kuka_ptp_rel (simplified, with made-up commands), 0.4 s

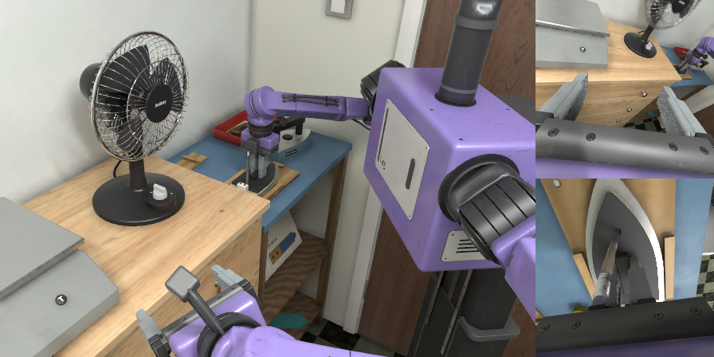R joints 143 130 33 124 -81 -121 -2, 318 -459 46, 0 0 -100, -77 63 0, 16. L joints 136 88 46 103 -6 -67 138, 512 300 321, 35 -87 -36, -87 -44 22, 94. Torso joints 814. Base. Camera 495 757 775, -14 -84 -52, -99 13 5

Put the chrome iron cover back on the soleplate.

R: PTP_REL {A1 0.02, A2 -0.02, A3 -0.19, A4 -0.28, A5 -0.23, A6 0.32, A7 -0.32}
R: GRIP(34.7)
L: PTP_REL {A1 -0.03, A2 -0.21, A3 -0.01, A4 0.00, A5 0.01, A6 0.18, A7 -0.01}
